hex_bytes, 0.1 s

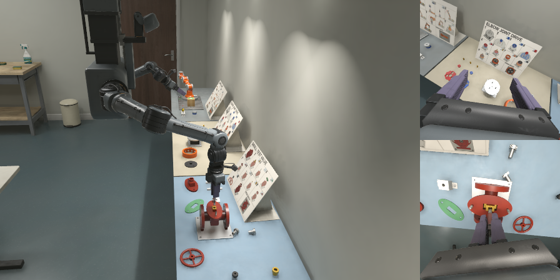R 49 853 1250, 0 100 0, 41 0 -91, 12. L -192 647 2232, 68 64 36, 47 0 -88, 94. Base. Camera 1856, 1 42 91, 100 -3 0

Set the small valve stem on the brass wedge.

7FD802820800800800FFF800800800800800800000800800800
